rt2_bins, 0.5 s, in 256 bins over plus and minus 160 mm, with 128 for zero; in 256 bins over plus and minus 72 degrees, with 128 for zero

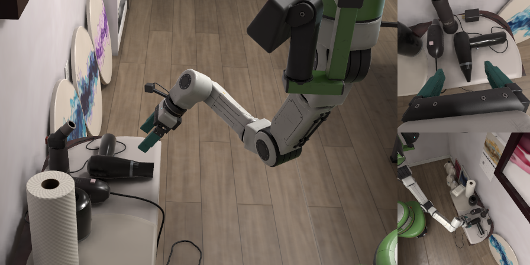R 727 -432 149, 60 0 -80, -1 -100 0, 94. Camera 658 1196 1199, -5 -85 -53, -100 2 6

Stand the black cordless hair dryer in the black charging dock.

0 128 128 103 128 128 128 0
